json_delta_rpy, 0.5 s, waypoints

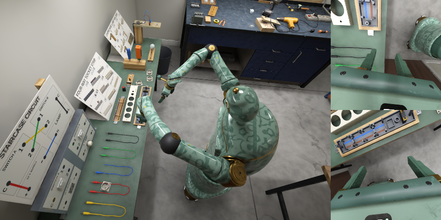R 550 -240 138, 36 -1 -93, 0 -100 1, 110. L 585 5 137, 0 0 -100, -100 0 0, 50. Base. Camera 382 505 1085, 10 -55 -83, -97 -26 6

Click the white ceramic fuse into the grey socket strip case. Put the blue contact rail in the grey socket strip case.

{"right": {"position": {"x": 0.1, "y": 0.0, "z": 0.0}}, "left": {"position": {"x": 0.1, "y": 0.0, "z": 0.4}, "rotation": {"roll": 0.1, "pitch": 0.1, "yaw": -0.1}}, "base": {"forward": 8.5, "left": -8.5, "turn_left": 0.3}}
